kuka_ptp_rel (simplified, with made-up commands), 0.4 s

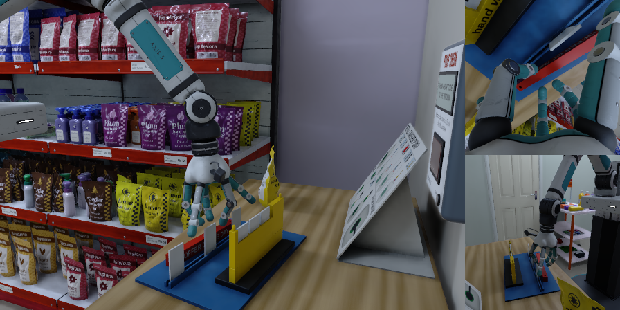R joints -14 50 93 -8 31 -137, 643 124 61, 11 -4 -99, -91 39 -12, 37, tips 0 -26 147, 111 -36 131, 16 22 147, -15 21 147, -112 -37 130. Torso joints 727. Base. Camera 844 -617 380, -20 96 -22, 98 21 0

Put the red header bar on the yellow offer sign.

PTP_REL {A1 -0.27, A2 2.98, A3 -0.98, A4 -1.49, A5 -2.08, A6 2.18}
GRIP(34.1)
SET_thumb({thumb_x 0.0, thumb_y 1.4, thumb_z 0.0})
SET_middle({middle_x -1.0, middle_y -1.1, middle_z 0.0})
SET_ring({ring_x 2.0, ring_y -2.2, ring_z -1.0})
